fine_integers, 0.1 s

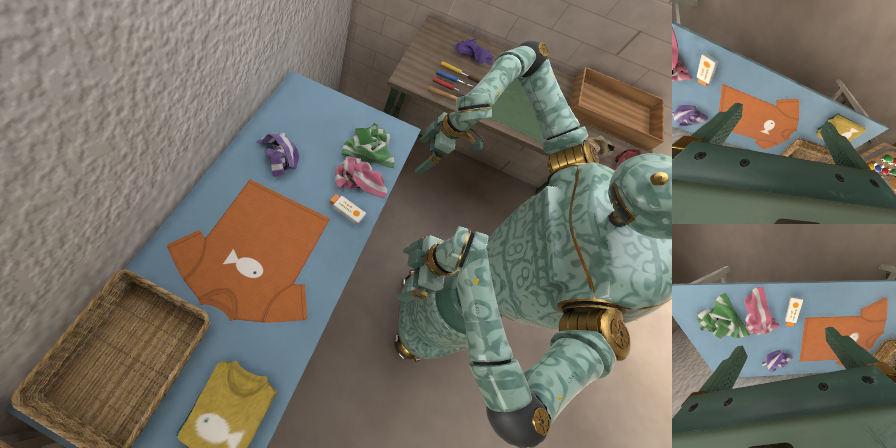R 463 -192 399, 25 0 -97, 0 100 0, 110. L 465 188 403, 26 0 -97, 0 100 0, 110. Base. Camera 667 472 1148, -1 -44 -90, -97 -22 12
46284,-19195,39934,66,28852,55,11000,46486,18775,40311,1,28824,-57,11000,0,0,0

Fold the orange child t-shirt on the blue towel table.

46287,-19232,39927,68,28854,56,11000,46498,18757,40331,3,28823,-58,11000,2570,3289,-216
